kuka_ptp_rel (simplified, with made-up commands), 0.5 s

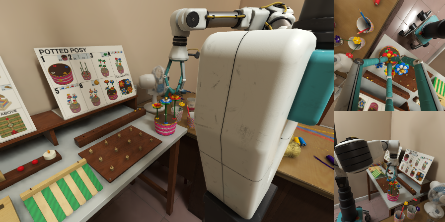R joints 132 62 -116 133 109 -85 -40, 441 -249 216, 0 1 -100, -28 96 0, 10, tips 0 -12 199, 10 6 199, -10 6 200. Torso joints 329. Base. Camera -33 245 459, 65 -61 -45, -66 -75 4

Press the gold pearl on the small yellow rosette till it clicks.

PTP_REL {A1 -0.36, A2 0.10, A3 -0.13, A4 0.05, A5 -0.45, A6 0.19, A7 -0.04}
GRIP(0.0)
SET_thumb({thumb_x 0.0, thumb_y 2.9, thumb_z -0.9})
SET_middle({middle_x 1.0, middle_y -0.5, middle_z -0.5})
